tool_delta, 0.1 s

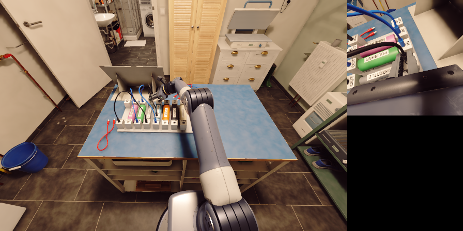R -153 587 698, -82 57 11, 12 -2 99, 13. Base. Camera 692, 0 74 68, 100 0 0

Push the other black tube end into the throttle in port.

R496500503501500500487 B500500500
